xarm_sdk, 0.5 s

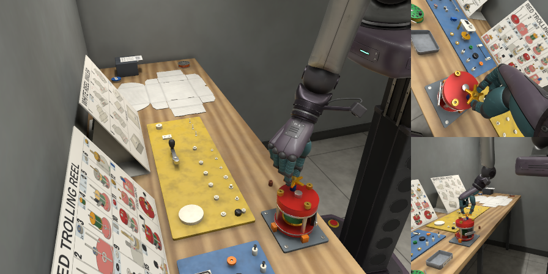R 359 222 135, -2 1 -100, 78 62 -1, 8, tips 16 29 124, 16 60 126, 7 45 63, -10 43 56, -22 42 51. Base. Camera 629 773 614, -11 -84 -53, -99 15 -3
arm.set_servo_cartesian([359.0, 221.9, 134.6, -179.4, -1.0, 128.6])
arm.set_gripper_position(69)
arm.move_thumb(15.5, 29.3, 124.2)
arm.move_index(15.6, 59.7, 125.7)
arm.move_middle(6.7, 44.6, 62.8)
arm.move_ring(-10.3, 42.8, 56.4)
arm.move_little(-22.1, 41.7, 50.9)
base.move(0.0, 0.0, 0.0)

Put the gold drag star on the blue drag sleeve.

arm.set_servo_cartesian([358.8, 222.4, 129.8, -179.4, -1.0, 128.6])
arm.set_gripper_position(103)
arm.move_thumb(15.2, 25.8, 124.3)
arm.move_index(14.5, 63.0, 125.9)
arm.move_middle(6.6, 44.6, 63.4)
arm.move_ring(-10.4, 42.9, 56.3)
arm.move_little(-21.7, 41.8, 50.7)
